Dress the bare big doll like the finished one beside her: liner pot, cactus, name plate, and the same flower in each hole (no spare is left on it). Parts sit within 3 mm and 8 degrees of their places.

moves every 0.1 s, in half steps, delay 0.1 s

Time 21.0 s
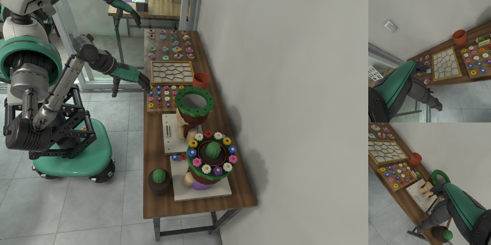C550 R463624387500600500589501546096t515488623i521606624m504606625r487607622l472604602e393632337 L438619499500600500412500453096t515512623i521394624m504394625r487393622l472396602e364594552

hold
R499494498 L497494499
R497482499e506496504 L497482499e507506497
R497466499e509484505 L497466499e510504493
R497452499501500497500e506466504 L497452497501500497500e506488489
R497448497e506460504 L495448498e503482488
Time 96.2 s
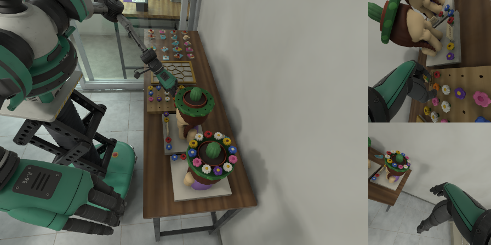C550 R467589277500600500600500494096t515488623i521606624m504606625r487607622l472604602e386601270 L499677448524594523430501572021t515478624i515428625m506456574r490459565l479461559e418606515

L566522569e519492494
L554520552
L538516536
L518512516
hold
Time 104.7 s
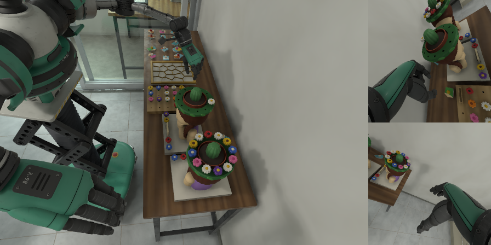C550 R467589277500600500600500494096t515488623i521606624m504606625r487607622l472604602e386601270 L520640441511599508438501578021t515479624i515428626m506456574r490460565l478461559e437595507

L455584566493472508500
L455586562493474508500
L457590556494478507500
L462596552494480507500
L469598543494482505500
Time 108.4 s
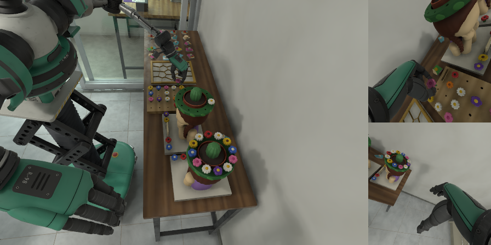C550 R467589277500600500600500494096t515488623i521606624m504606625r487607622l472604602e386601270 L508661456500600499408500539011t515473624i516436625m506456568r490460560l479460555e420597517

L535412441500484500500m500500497r500499498l500499498
L533416437500484500500e561494464
L534420434500484500500m500499498r499499499l500499498e567490455
L538420433500484500500e567488450
L538424428500486500500
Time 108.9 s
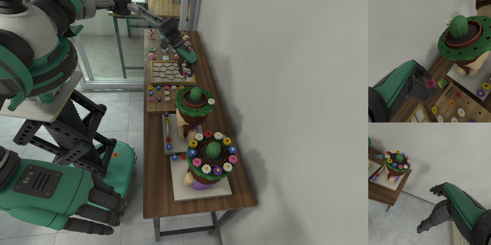C550 R467589277500600500600500494096t515488623i521606624m504606625r487607622l472604602e386601270 L517639441500600499403500525011t515473624i516436625m506456564r490459557l479459552e434596509

L537428426500486500500m500500499r500499499
L536432423500488500500
L537434420502488499500
L537440416502490499500
L536448409500490500500
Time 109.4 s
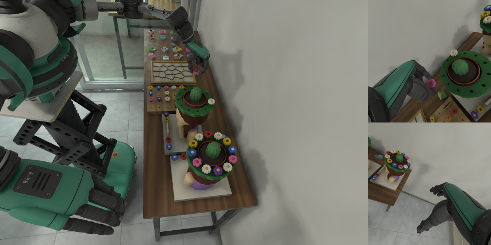C550 R467589277500600500600500494096t515488623i521606624m504606625r487607622l472604602e386601270 L526621422499600499401499513012t515473624i516436625m506455563r490458556l478458551e451592492

L534458406499492498500e545468405
L531470403499492498500e536470405
L525494403501494497500e526484407
L517522407e520498412
L510550425499496498500e510514434
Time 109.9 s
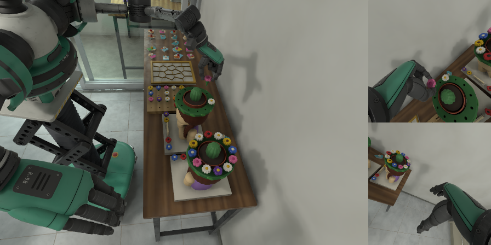C550 R467589277500600500600500494096t515488623i521606624m504606625r487607622l472604602e386601270 L534612398499600499400499506012t515473624i516436625m506455562r490458556l478458551e462586467

L503570448e504526459
L499568472
L498552490
L497528499
hold
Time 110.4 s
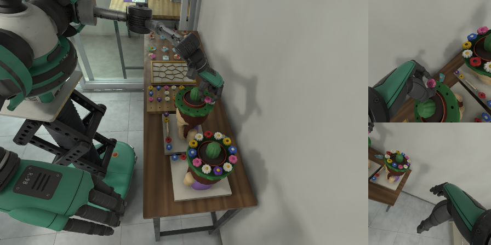C550 R467589277500600500600500494096t515488623i521606624m504606625r487607622l472604602e386601270 L535626385499600499400499504012t515473624i516436625m506455562r490458556l478458551e463591457

hold
hold
L500502500
L500506500
L500510500
L500510500
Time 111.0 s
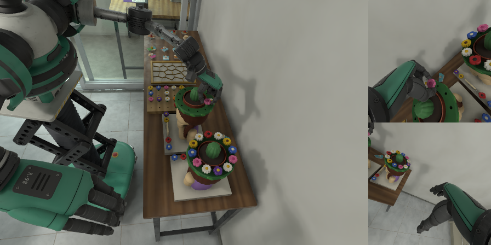C550 R467589277500600500600500494096t515488623i521606624m504606625r487607622l472604602e386601270 L535628385500600499400500504012t515473624i516436625m506455562r490458556l478458551e463592457

L500510500
L500510500
L500510500
L500510500
L498510501
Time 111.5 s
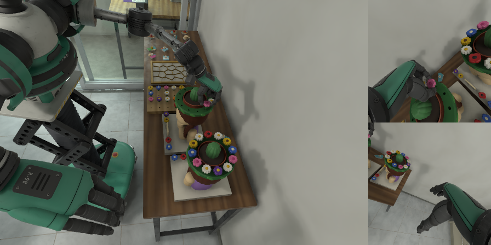C550 R467589277500600500600500494096t515488623i521606624m504606625r487607622l472604602e386601270 L535631385500600499400500504012t515473624i516436625m506455562r490458556l478458551e463593457

L498510501
L500510500
L500512500
hold
L498504501
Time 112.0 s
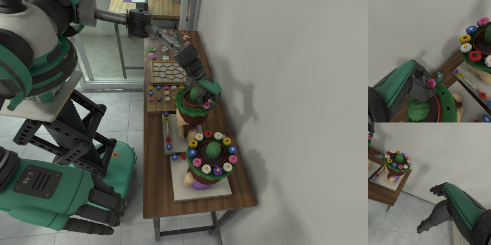C550 R467589277500600500600500494096t515488623i521606624m504606625r487607622l472604602e386601270 L535633385500600499400500504012t515473624i516436625m506455562r490458556l478458551e462594457

hold
hold
hold
Lt501493498i501507498
L499498498500502500500t500501500i500501500
L500498500500506500500i500499500
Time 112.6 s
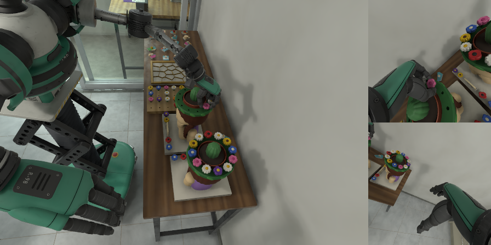C550 R467589277500600500600500494096t515488623i521606624m504606625r487607622l472604602e386601270 L535634385500600499400500504012t515473624i516436625m506455562r490458556l478458551e462595458

L500494500500506500500t500501500i500499500
L499476503500504500500t500502500i500498500
L496452506500504500500t500503500i500498500
L486430522500506500500t500504500i500496500
L472420541500508500500t500502500i500496500m500501505r500502503l500501501e496468554
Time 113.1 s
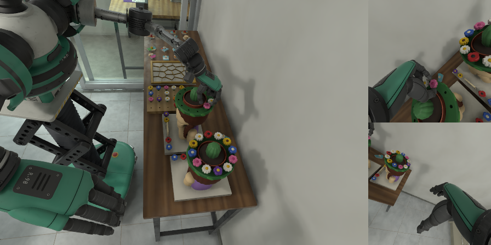C550 R467589277500600500600500494096t515488623i521606624m504606625r487607622l472604602e386601270 L535628386500600499400500509017t515476624i516433625m506455562r490458556l478458551e463593459

L455432566500512500500t500502500i499496500m500502507r500502506l501502505
L441456583501514502500m500501508r500502506l500501504
L431482590501514502500m500500506r500500503l500501503
L426504590501514502500m500500504r500500502l500500502
L426524588499516503500r500500502
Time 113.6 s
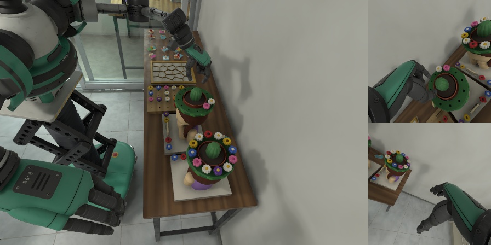C550 R467589277500600500600500494096t515488623i521606624m504606625r487607622l472604602e386601270 L521616404501600499402501519021t515479624i515428625m507457572r490460562l478460555e458590479

L428536585499516503500m500500502r500500502l500500502e430514604
L429546580501514502500r500500502
L430554578501514502500r500500502l500500502
L431562575501512502500
L432564572501512502500r500500501
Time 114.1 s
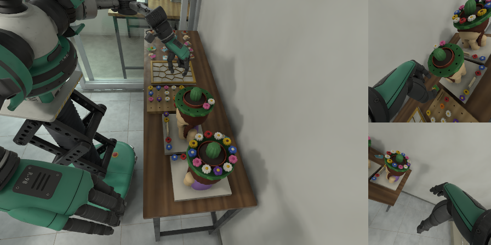C550 R467589277500600500600500494096t515488623i521606624m504606625r487607622l472604602e386601270 L503626425500600499405501532021t515479624i515428625m507457574r490460565l478460558e440594504

L434568567499512503500
L437572565499510503500l501501501
L438578563501508502500
L441582559500508500500
L444584556500508500500
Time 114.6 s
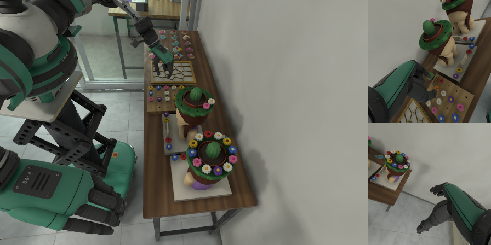C550 R467589277500600500600500494096t515488623i521606624m504606625r487607622l472604602e386601270 L487645442500600499408500540021t515479624i515428625m507457574r490460566l479461560e416592520

L445586553500506500500
L448590550500506500500
L451594546
L458596538501502502500
L466594531501502502500
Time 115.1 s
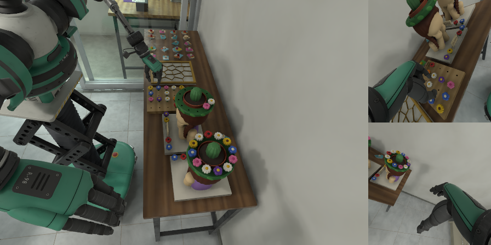C550 R467589277500600500600500494096t515488623i521606624m504606625r487607622l472604602e386601270 L474668455500600499410501544021t515479624i515428625m507457574r490460566l479461560e401587524

L478578519
L487556510
L495528504
hold
hold
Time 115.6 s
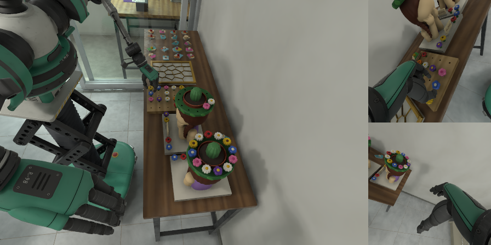C550 R467589277500600500600500494096t515488623i521606624m504606625r487607622l472604602e386601270 L470683458499600499411500545021t515479624i515428625m507457574r490460566l479461560e401590524

hold
hold
hold
L503498501
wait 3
L499516498
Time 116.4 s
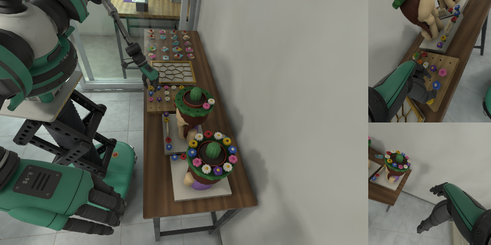C550 R467589277500600500600500494096t515488623i521606624m504606625r487607622l472604602e386601270 L470683458500600499411500545021t515479624i515428625m507457574r490460566l479461560e401590524

L499532498
L500538500
L500532500
L500520500
hold
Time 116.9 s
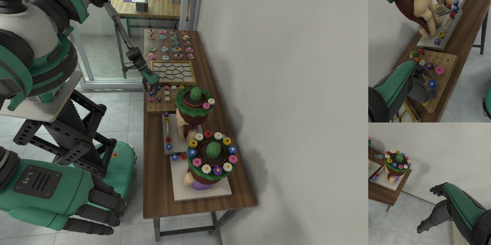C550 R467589277500600500600500494096t515488623i521606624m504606625r487607622l472604602e386601270 L471689458499600499411500545021t515479624i515428625m507457574r490460566l479461560e403593523

hold
hold
L501500502500502500500t500496501i500505500
L501500502500504500500t500491501
L501500502500506500500t500496500i500505500
L498498501500506500500t500495500i500506500
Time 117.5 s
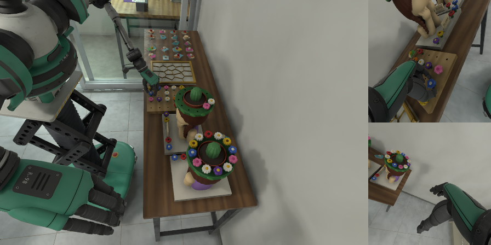C550 R467589277500600500600500494096t515488623i521606624m504606625r487607622l472604602e386601270 L471690458500600499411500546016t515475625i515431626m507457574r490460566l479461560e404594523

L498498501500506500500t501496499i501505499
L498496501t501490497i501509497m500500498r500500498l500500498
L500480500500502500500t501485496i502513496m500500497r500500497
L501460497t501486496m500500497r500500497l501500497
L505442496i502513496m500500497r500500497
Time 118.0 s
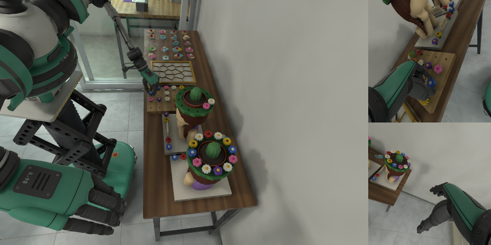C550 R467589277500600500600500494096t515488623i521606624m504606625r487607622l472604602e386601270 L470689458500600499413500549011t515471624i515434625m507457572r490460564l479461558e403593523

L507430490m500500497r500500497l501499497
L518416477m500500497r500500497
L531406462500502500500
L540404452t502486496m500500497r500500497l500500498
L544406445
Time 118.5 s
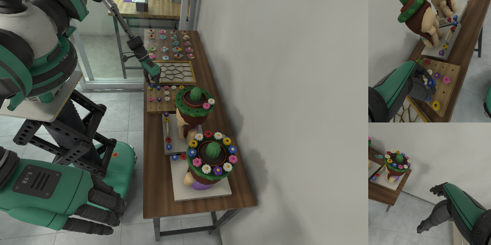C550 R467589277500600500600500494096t515488623i521606624m504606625r487607622l472604602e386601270 L474670454500600499413500550010t515471624i515435625m507457568r490460560l479460554e401588524

L546410442i502513497m500500497r500499498l500500498
L547412439e562518483
L548416437m500499498r499499499l500499499e574514475
L550416436500502500500
L552420435m500499498r500499499l500499499
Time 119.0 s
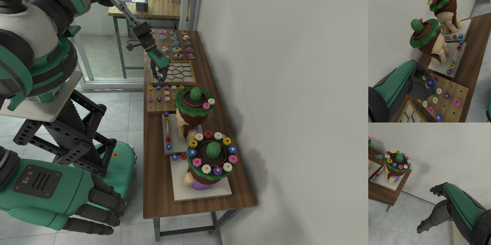C550 R467589277500600500600500494096t515488623i521606624m504606625r487607622l472604602e386601270 L485647439500600500414500551010t515471624i516434625m507456564r490459558l479460552e414592520

L553422432
L554424430
L556426429499502498500r499499499l500499499
L555430427
L556434425e577482428
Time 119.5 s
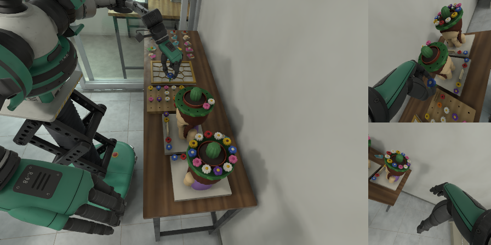C550 R467589277500600500600500494096t515488623i521606624m504606625r487607622l472604602e386601270 L498627422499600499414500552011t515471624i516434625m507455562r490458556l478459551e436594508

L559440421
L561444420
L562454418
L565466414
L562492413499502498500
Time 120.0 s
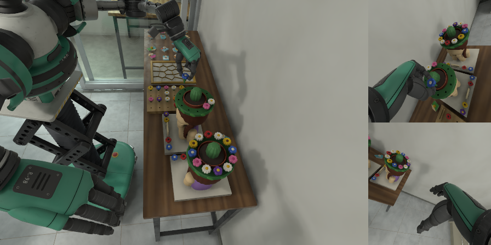C550 R467589277500600500600500494096t515488623i521606624m504606625r487607622l472604602e386601270 L513612402499600499415500552011t515471624i516434625m507455562r490458556l478458551e454589487

L557520417
L546554436e521508434
L531576457
L517576479
L506558493499500498500
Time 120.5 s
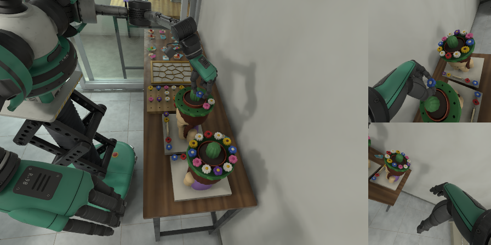C550 R467590277499600500600501494096t515488623i521606624m504606625r487607622l472604602e386601270 L526619383499600500415499553011t515471624i516434625m507455562r490458556l478458550e462589467

L500530500
L498512501
hold
hold
L501500502
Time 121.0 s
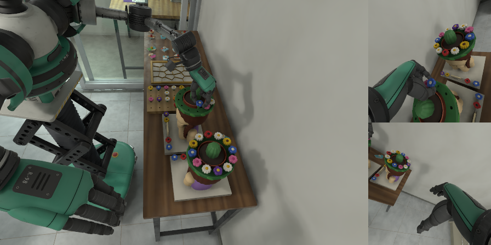C550 R467589277500600500600500494096t515488623i521606624m504606625r487607622l472604602e386601270 L527627382500600499415500553011t515471624i516434625m507455562r490458556l478458550e461593466

hold
hold
L499500503
hold
Lt503487497r500499500
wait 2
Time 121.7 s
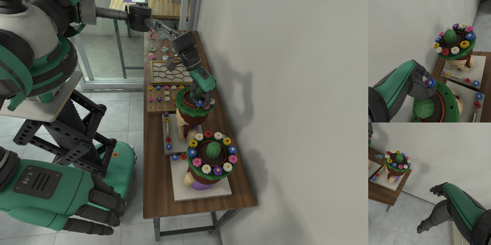C550 R467589277500600500600500494096t515488623i521606624m504606625r487607622l472604602e386601270 L527627382500600499415500553011t515471624i516434625m507455562r490458556l478458550e461593467

L500502500
L501506502501500502500
L499510503
L499510503
L498510501
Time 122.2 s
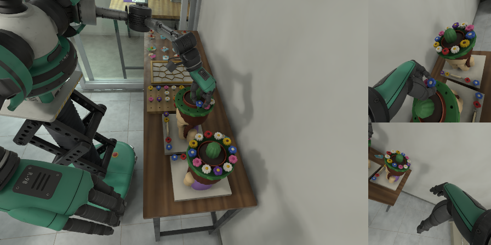C550 R467589277500600500600500494096t515488623i521606624m504606625r487607622l472604602e386601270 L527628383499600500415499553011t516471624i516434625m507455562r490457556l478458550e461593467

L500510500
L500510500
L500510500
L500500500
hold
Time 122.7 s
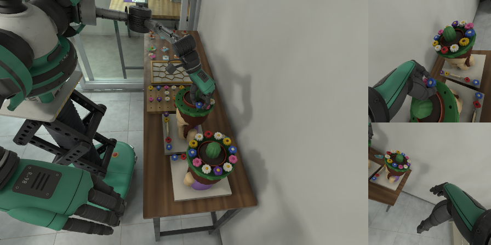C550 R467589277500600500600500494096t515488623i521606624m504606625r487607622l472604602e386601270 L527630383499600499415500553011t516471624i516435625m507455562r490457556l478458550e461594467

hold
L500500500
hold
Lt501487496
hold
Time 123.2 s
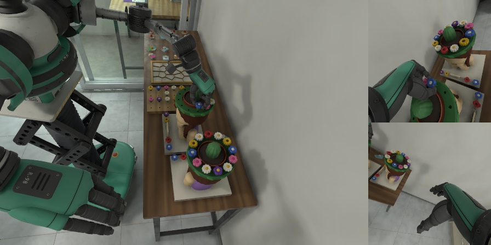C550 R467589277500600500600500494096t515488623i521606624m504606625r487607622l472604602e386601270 L527630383499600499415499553011t516471624i516435625m507455562r490457556l478458550e461594467

L503500501
hold
L501500502
L499500503
L496500502
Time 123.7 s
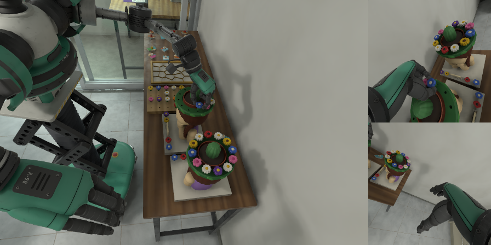C550 R467589277500600500600500494096t515488623i521606624m504606625r487607622l472604602e386601270 L527630383499600499415499553011t516471624i516435625m507455562r490457556l478458550e461594467

L496500500
L497502497
hold
L499502498
L501502497
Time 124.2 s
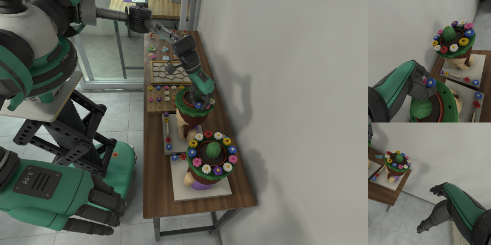C550 R467589277500600500600500494096t515488623i521606624m504606625r487607622l472604602e386601270 L527630383499600499415500553011t516471624i516434625m507455562r490457556l478458550e461594467

L502502499
L503500501
L502498504
L502498504
L499500503
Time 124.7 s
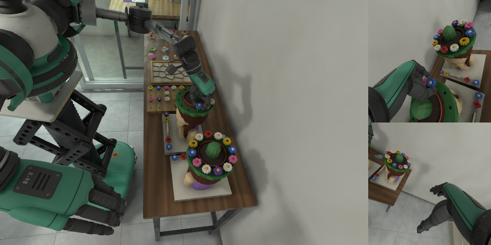C550 R467589277500600500600500494096t515488623i521606624m504606625r487607622l472604602e386601270 L527631383499600500415499553011t516471624i516434625m507455562r490457556l478458550e461595467

L497502499
hold
hold
hold
L498500501
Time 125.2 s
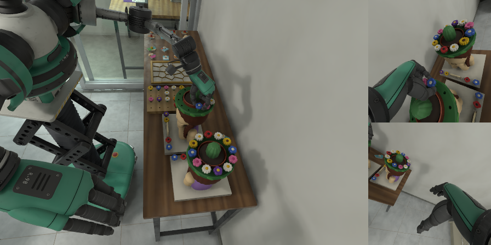C550 R467589277500600500600500494096t515488623i521606624m504606625r487607622l472604602e386601270 L527631383499600499415499553011t516471624i516434625m507455562r490457556l478458550e461595467

L497504499
L496508500
L497512499
L498512501
L498510501
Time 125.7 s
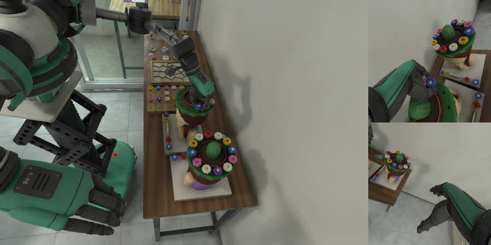C550 R467589277500600500600500494096t515488623i521606624m504606625r487607622l472604602e386601270 L527632382499600499415500553011t516471624i516434625m507455562r490457556l478458550e461595467

hold
hold
Lt501488497i502514496
Lt500489497i501513496
Lt500495499i500506499
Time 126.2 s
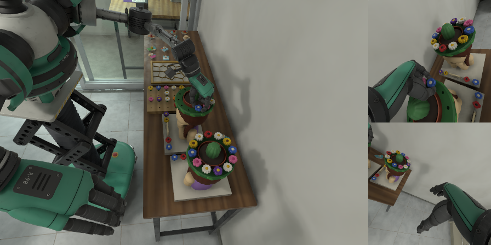C550 R467589277499600500600500494096t515488623i521606624m504606625r487607622l472604602e386601270 L527634382499600499415500553011t515471624i516434625m507455562r490457556l478458550e461596467

L498500501500502500500t501500500i500499500
L499500503500504500500t501501500
L499498503500506500500t501502500i501499500
L498484501t500502500i501499500
L496466502t500504500i501497500
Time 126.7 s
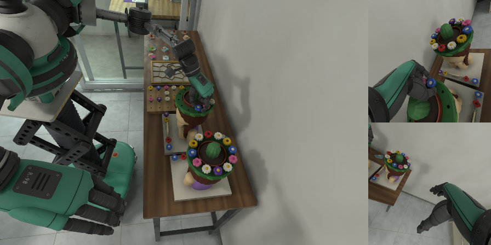C550 R467589277500600500600500494096t515488623i521606624m504606625r487607622l472604602e386601270 L527634383499600499417499556014t516473624i515432626m507455562r490457556l478458550e461596467

L481452511t500505500i500495500m500501505r500502503l500502504
L456450524i499497500m500501506r500502506l500501503
L431462542t499503500m500500506r500502506l501502505
L417482555500502500500m499500506r500500502l501501502e471498581
L412504563m499500506r500500502l500500502e462504587
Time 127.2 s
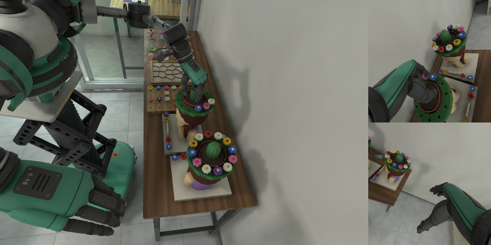C550 R467589277499600500600500494096t515488623i521606624m504606625r487607622l472604602e386601270 L517624389500600499417500556021t515478624i515428626m507456569r490459562l478460555e459593475

L416516566m500500502r500500502l500500502e455508586
L419530569m500500502e447514583
L426538570499502503500r500500502e438512582
L432548574r500500502l501500502
L439556575501502502500
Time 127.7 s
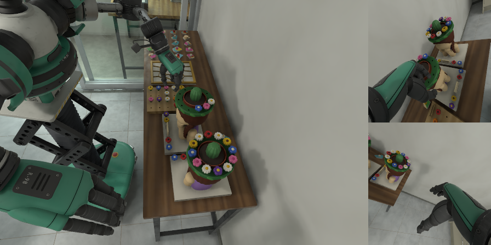C550 R467589277500600500600500494096t515488623i521606624m504606625r487607622l472604602e386601270 L497630406500600499418501557021t515479624i515428626m506457574r490459564l478460557e447596497

L446562575501502502500
L455566575l500500501
L463570574501502502500
L469574573
L475578572500502500500
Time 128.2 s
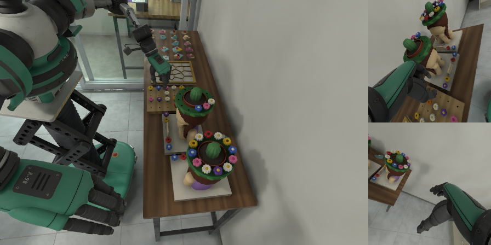C550 R467589277500600500600500494096t515488623i521606624m504606625r487607622l472604602e386601270 L485646425500600499419500558021t515479624i515428626m506457574r490459566l478461559e427597514

L484582571500502500500
L491586568
L496588563
L501590556500502500500
L504588549
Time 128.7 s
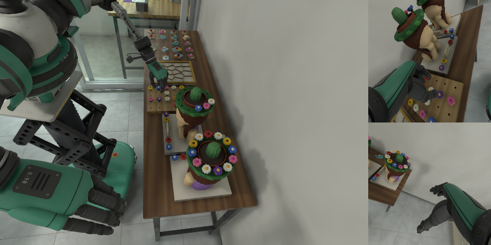C550 R467589277500600500600500494096t515488623i521606624m504606625r487607622l472604602e386601270 L482668442499600499419500559021t515479624i515428626m506457574r490459566l478461559e413595520

L505574535
L504556518
L503532507
hold
hold
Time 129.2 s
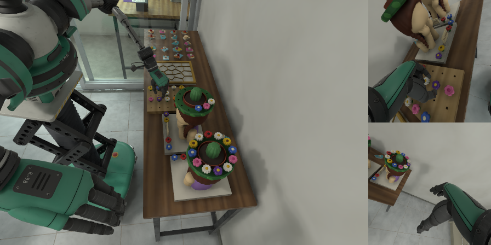C550 R467589277500600500600500494096t515488623i521606624m504606625r487607622l472604602e386601270 L483683448499600499420500560021t515479624i515428626m506457574r490459566l478461559e412599520

hold
L500500500
hold
L500504500
L500518500
L499532498
L499536498
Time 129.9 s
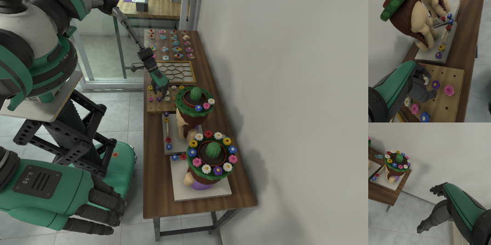C550 R467589277500600500600500494096t515488623i521606624m504606625r487607622l472604602e386601270 L483684448500600499420500559021t515479624i515428626m506457574r490459566l478461559e412599520

L500530500
L500516500e509502496
hold
hold
hold
